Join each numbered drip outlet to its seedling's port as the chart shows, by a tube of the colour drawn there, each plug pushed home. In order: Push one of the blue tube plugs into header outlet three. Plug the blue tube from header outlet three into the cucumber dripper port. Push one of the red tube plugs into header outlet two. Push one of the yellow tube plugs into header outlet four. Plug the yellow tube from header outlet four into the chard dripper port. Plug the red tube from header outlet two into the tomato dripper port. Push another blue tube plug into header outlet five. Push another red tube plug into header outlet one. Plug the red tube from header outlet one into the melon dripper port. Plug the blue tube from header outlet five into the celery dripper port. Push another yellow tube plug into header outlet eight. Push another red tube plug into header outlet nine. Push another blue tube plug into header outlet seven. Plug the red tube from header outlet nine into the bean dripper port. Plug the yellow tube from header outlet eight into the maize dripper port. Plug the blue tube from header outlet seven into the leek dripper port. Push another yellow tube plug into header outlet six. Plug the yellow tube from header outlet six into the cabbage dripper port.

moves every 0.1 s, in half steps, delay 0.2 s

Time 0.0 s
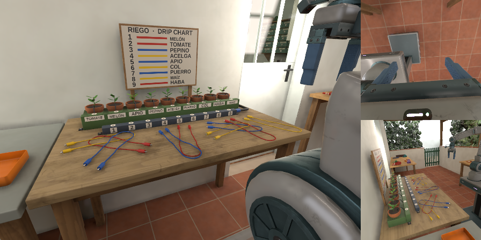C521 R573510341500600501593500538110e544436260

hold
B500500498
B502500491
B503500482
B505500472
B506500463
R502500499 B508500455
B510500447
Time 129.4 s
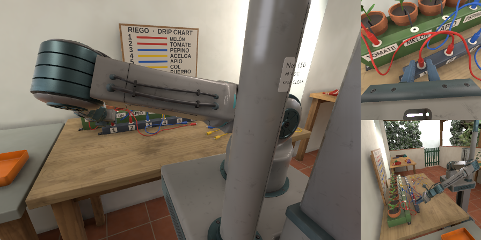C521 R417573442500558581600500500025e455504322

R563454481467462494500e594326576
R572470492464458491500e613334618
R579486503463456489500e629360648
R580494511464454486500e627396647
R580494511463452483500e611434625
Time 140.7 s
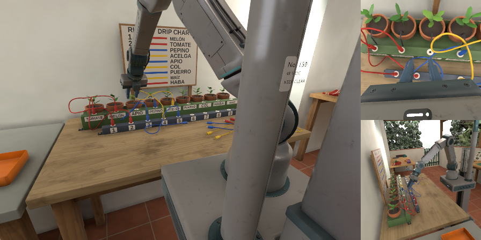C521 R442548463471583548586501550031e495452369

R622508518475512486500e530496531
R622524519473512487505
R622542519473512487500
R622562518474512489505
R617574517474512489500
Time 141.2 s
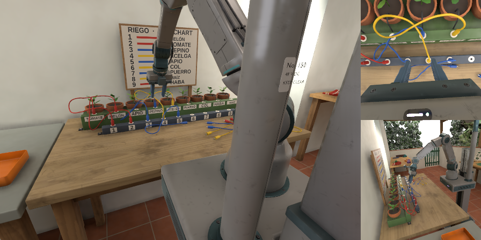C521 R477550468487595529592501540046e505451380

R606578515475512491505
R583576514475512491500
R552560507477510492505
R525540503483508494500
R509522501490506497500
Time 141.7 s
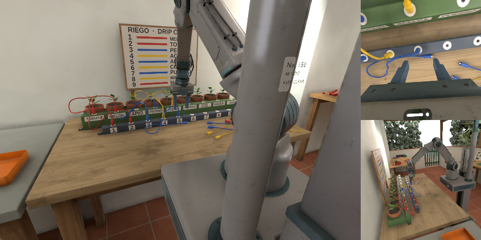C521 R503569472497600507596501530061e506461397

hold
R500502500
hold
hold
R501512497500498500495e490506502
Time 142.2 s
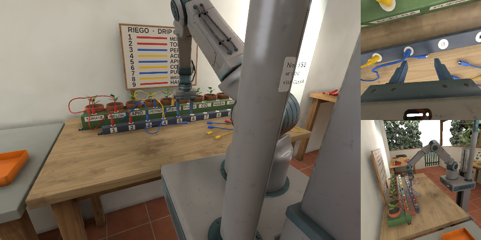C521 R505574473499600500596501526061e505464400

R502524495e490510506
R503536492
R505540491
R504542494
R501540497
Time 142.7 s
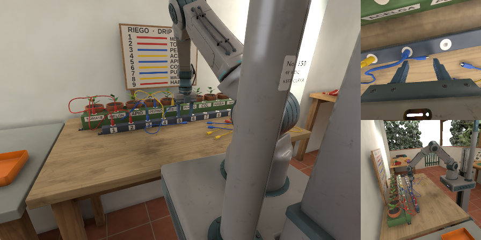C521 R505579471499600500596501527056e504466401

R499530498
R501518497
R500508500
hold
hold
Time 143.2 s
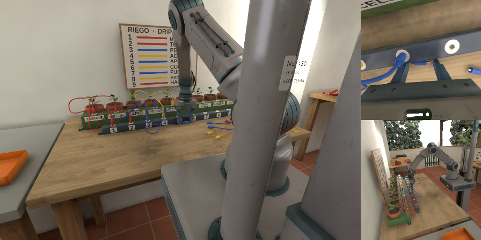C521 R506587471499600500596501527056e503469405

hold
hold
hold
R500500500499500498485
hold
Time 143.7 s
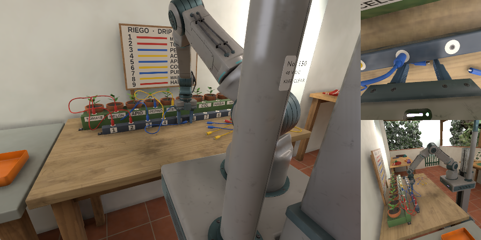C521 R506587471499600500596501527056e503469405

R500502500500500500500
hold
R501500497
R503494490500502500496
R505490476500506500500
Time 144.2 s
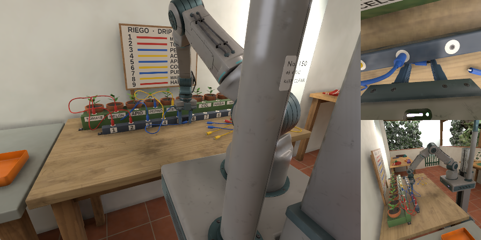C521 R506587471499600500596501527044e503469405

R511488459500512500500
R514492445500516500500
R516494438500520500500
R513498436499520498500
R514502438499518498500
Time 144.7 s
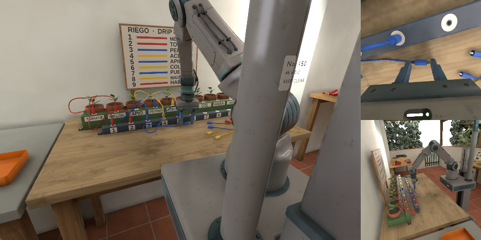C521 R508585460499600501599501516044e504463398

R512508450500514500500
R511512468500510500500
R507512484498506501515
R501506493
hold
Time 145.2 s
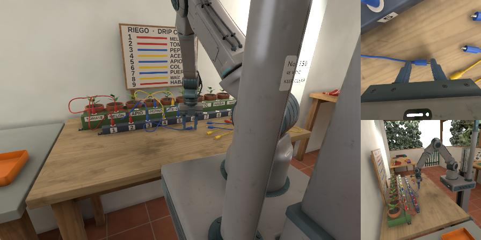C521 R511586449499600501600500505044e505459394

hold
hold
hold
hold
R500488500500500500495e494498490
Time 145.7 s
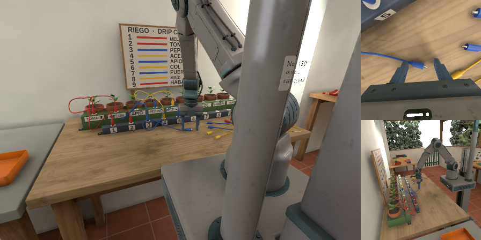C521 R511587448499600500600501504059e505459394

R500474500500500500491
R500454500499498498500
R500444500497496499496
R494454496491484499500
R488472492484472498496
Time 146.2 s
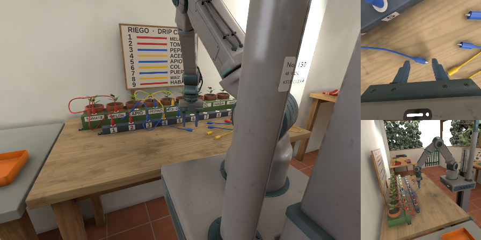C521 R511580449500600500600500505046e505457390

R480488489476458495500
R476494484473450492495
R475496482472448490500
R474494483471448488496
R474494483472448485500
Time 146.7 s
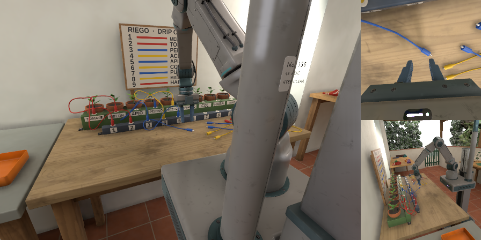C521 R506574445509598481591500542037e503458390

R473496481475446482496
R473496481478446479500e450532494
R473496481479448476496e448532489
R474496483481448475500e450530484
R475500482483448474500e451530479
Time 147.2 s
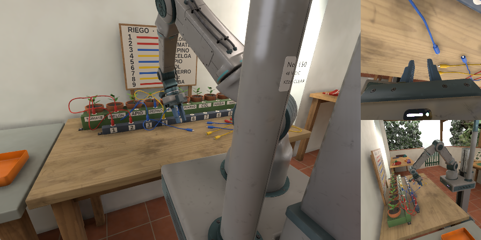C521 R499573440537588471561500579025e492465390

R481508484487448473500
R485514489489450472500
R491512495493460477500
R497510499496472484500
R502504499499486492500
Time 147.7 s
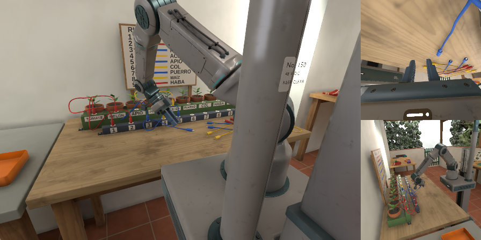C521 R494574437565574483524501597025e482472386

R502502499
R500500500
hold
R503502503
R518508512500506500500
R535516522500512500500
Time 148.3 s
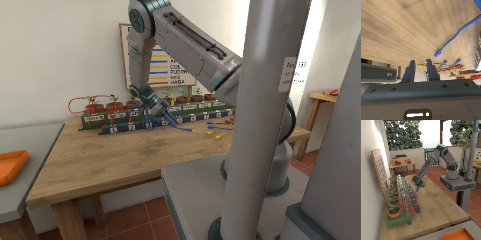C521 R494575437570571489516501599025e479474383

R549522530500516500500
R555528534500518500500
R555530534500520500500
R550530532501518502500
R534528521501512502500
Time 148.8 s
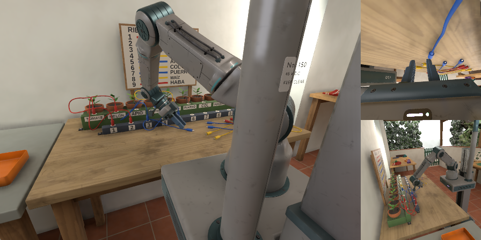C521 R506581444568571479529501596025e482480394

R518524512500506500500
R506520504
R503512501e492512501
hold
hold
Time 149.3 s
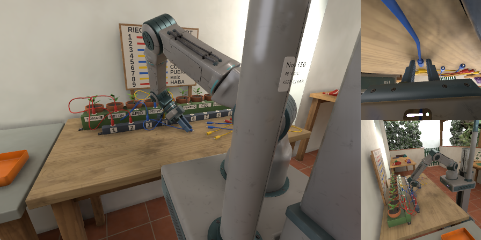C521 R511586448566571475535501594025e483484399

hold
R499504498501500502475
hold
hold
hold
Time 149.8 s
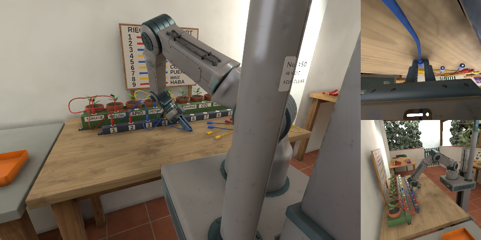C521 R511586448566571475535500594013e482484399

R501500497
R502490499
R503474501500502504500
R490442497505508513500
R470416490512516525500
R438410480516520534500
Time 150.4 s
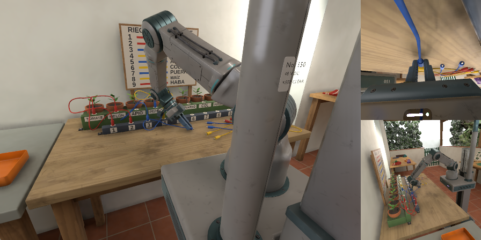C521 R511583448564573475536501593013e484482399

R413418473518524540500
R396428473521524541500
R390432478525524540500
R387436488527524539500e528448441
R386436496527526539500e523458445
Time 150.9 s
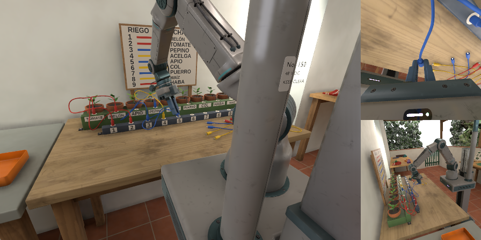C521 R488560442529594481555500584013e497457383

R386438507528526538500
R387440520531524535500
R392452542533524534500
R399466565535524533500
R416486590537524533500
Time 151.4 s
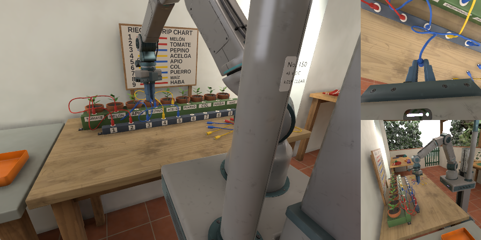C521 R459544445495600505572500569013e501449372

R430502608538524530500
R446524617541524527500
R457542612543524526500
R470566586542524524500
R483582554541524522500
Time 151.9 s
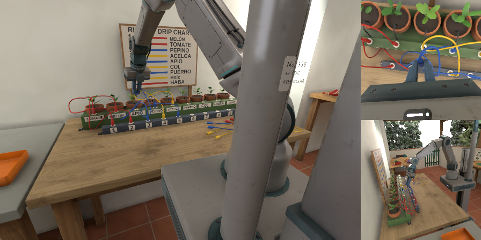C521 R442545469477590537585500553013e496454376

R496572521535520516500
R504550500525514509500
R507524495
R503510497504502500500
hold
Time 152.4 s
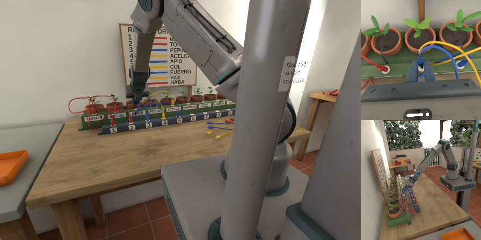C521 R439561478473571565593500538013e485464378

hold
R503510501
R503518501
R500520500
R499516498
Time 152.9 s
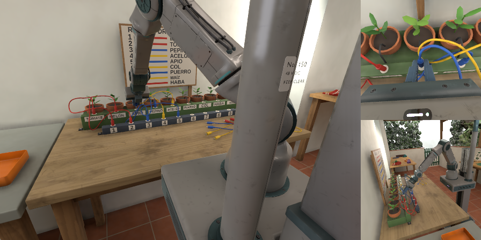C521 R439563478473571565593500538013e484464378

R500510500
hold
hold
R502512499
R502520499
R500526500
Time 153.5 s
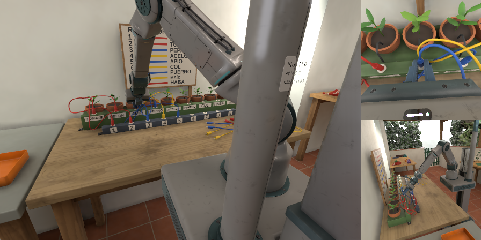C521 R439564478473570566593500538013e484465379

R501528502
R501526502
R501520502
hold
hold
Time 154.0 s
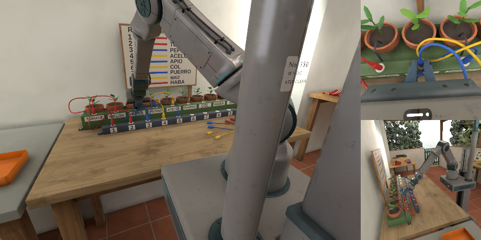C521 R439566478473569567593500538013e484466381

R500512500
R500504500
R500502500
hold
hold
R500502500500500500512
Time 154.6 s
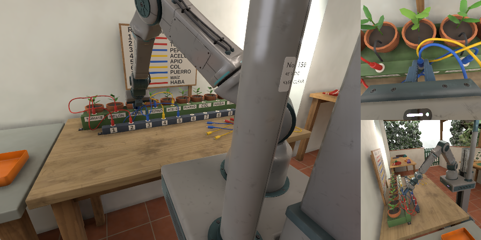C521 R439566478473571566593500538013e484466380

hold
hold
hold
R503494497
R504484490
R515464479493500499500
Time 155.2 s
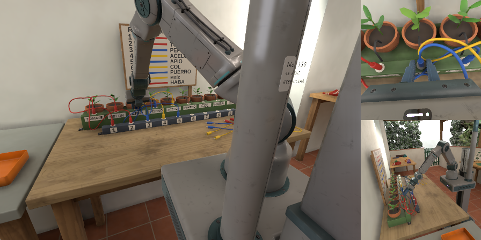C521 R439566478473571566593500538024e484466380

R532444468482500492500
R559434459466504486500
R586436452447510481500e534460467
R604450453437514478500e533474495
R612470461433516480500e528490525
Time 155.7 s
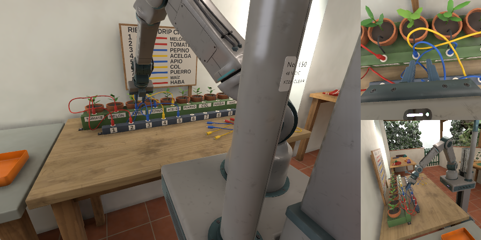C521 R451553469482586548594500535025e491456372

R615488470436518481500
R615496475437522482500
R612500474441524487500
R612500474444528490500
R613500476448530493500
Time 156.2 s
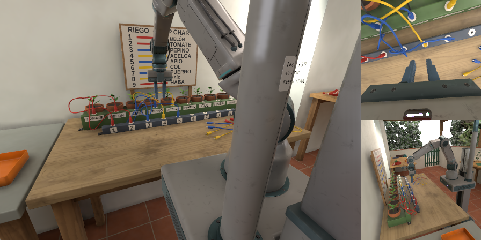C521 R479549460499600497598501518025e497456383

R613502476451534496500
R613504476455538501500
R612510474458540504500e540524561
R612522474464542506500e542528561
R611542475466544507500
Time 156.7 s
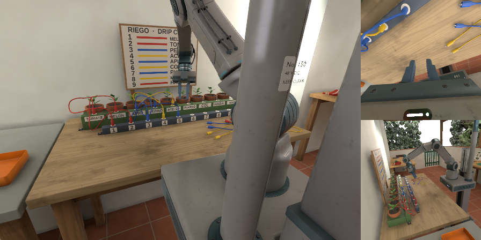C521 R506549455495591460599501490025e505460396

R611560475471548509500
R609574475476550510500
R595578479480554510500
R575576483485556510500
R549560489490550508500
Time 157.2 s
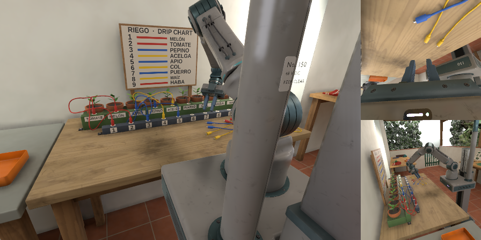C521 R534563448467577445586501450025e518469412

R524540495495538504500e529524523
R506522498498524501500
R500510500
R502502499500502500500
hold
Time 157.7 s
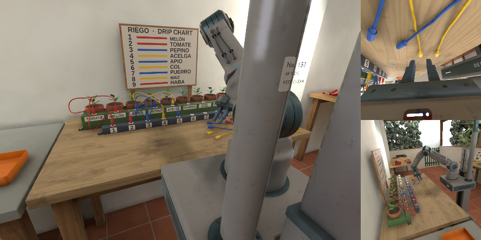C521 R543575446445571456564501423025e530477422

hold
R496508480
R494516459
R491524445
R491526441
